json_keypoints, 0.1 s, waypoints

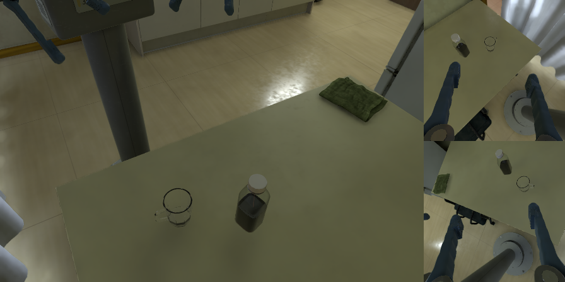R 400 -164 435, 48 47 -74, 37 -88 -31, 124. L 416 111 423, 42 -54 -73, -85 -51 -11, 124. Camera 973 -298 703, -53 43 -73, 61 79 2
{"right": {"points": [342.4, -219.8, 524.0, 373.2, -100.8, 457.2, 426.2, -226.9, 412.2]}, "left": {"points": [365.0, 175.5, 510.7, 354.3, 73.6, 415.3, 476.8, 147.6, 431.3]}}

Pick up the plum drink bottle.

{"right": {"points": [375.7, -206.0, 513.3, 407.5, -90.3, 441.2, 446.8, -220.5, 393.6]}, "left": {"points": [389.0, 178.4, 487.4, 367.1, 71.4, 399.9, 495.9, 135.3, 408.0]}}
